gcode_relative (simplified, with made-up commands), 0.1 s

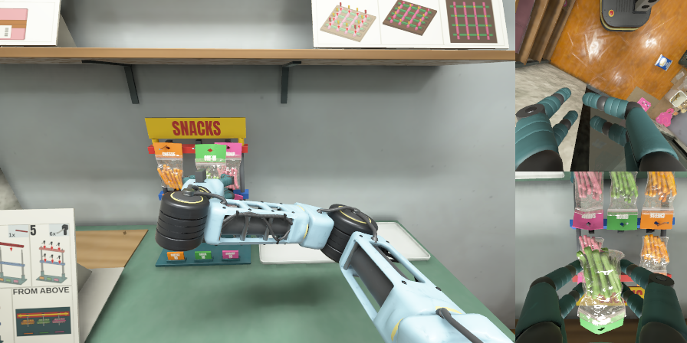R 575 -216 306, 81 -52 -25, 54 84 0, 43, tips 18 -30 131, 19 30 132, -19 28 131, -19 -28 131. L 301 523 206, -10 -1 -100, -100 1 10, 18, tips 19 -15 116, 19 -49 131, -19 -43 131, -19 -7 118. Base. Head -34 24. Camera 130 -50 549, 76 -51 -41, -56 -83 0

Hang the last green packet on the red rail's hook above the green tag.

T1 G91 G1 X9.1 Y7.0 Z0.5 A0.0 B0.0 C0.0 S40.6
